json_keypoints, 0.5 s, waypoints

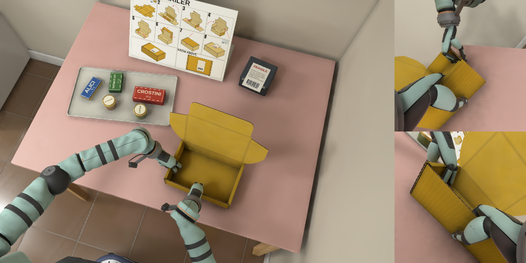R 549 -170 797, 5 0 -100, 100 1 5, 0, tips 12 33 104, 18 42 105, 3 43 104. L 601 -43 796, 2 -8 -100, -7 99 -8, 3, tips 14 -39 103, 22 -54 105, 4 -56 105. Base. Camera 297 -293 2080, 35 16 -93, 41 -91 0
{"right": {"points": [542.4, -170.5, 917.0, 538.6, -170.6, 796.6, 558.6, -170.4, 797.7], "thumb": [12.3, 33.0, 104.4], "index": [17.6, 41.5, 105.2], "middle": [3.1, 42.7, 104.0]}, "left": {"points": [598.7, -34.3, 916.0, 600.0, -32.0, 795.5, 601.6, -54.9, 797.3], "thumb": [14.1, -39.4, 102.6], "index": [22.4, -54.3, 104.9], "middle": [3.5, -55.7, 104.8]}, "base": [0.0, 0.0, 0.000]}

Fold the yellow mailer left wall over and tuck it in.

{"right": {"points": [543.7, -171.6, 907.3, 539.1, -171.7, 787.0, 559.0, -171.6, 787.9], "thumb": [18.1, 68.5, 83.3], "index": [15.1, 17.5, 91.6], "middle": [4.4, 31.6, 98.0]}, "left": {"points": [600.0, -34.7, 915.2, 601.2, -33.8, 794.8, 602.7, -53.7, 796.3], "thumb": [14.7, -45.3, 99.6], "index": [21.0, -50.8, 103.4], "middle": [3.5, -53.7, 103.9]}, "base": [0.2, -0.1, 0.000]}
